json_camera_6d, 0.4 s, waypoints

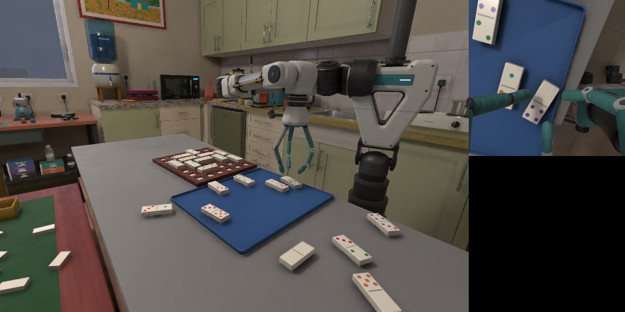R 184 41 782, -2 95 31, 89 -12 44, 47, tips 0 -31 199, 25 15 199, -26 15 199. Base. Camera 330, 2 -95 -30
{"arm": {"position": [0.184, 0.041, 0.782], "rotation": [-0.454, -0.284, 0.845, 0.891, -0.118, 0.438], "gripper": 0.047, "thumb": [0.000, -0.031, 0.199], "index": [0.025, 0.015, 0.199], "middle": [-0.026, 0.015, 0.199]}, "base": [0.000, 0.000, 0.000]}

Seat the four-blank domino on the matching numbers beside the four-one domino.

{"arm": {"position": [0.192, 0.076, 0.781], "rotation": [-0.440, -0.286, 0.852, 0.898, -0.116, 0.424], "gripper": 0.048, "thumb": [0.000, -0.031, 0.199], "index": [0.026, 0.015, 0.199], "middle": [-0.025, 0.015, 0.199]}, "base": [0.000, 0.000, 0.000]}
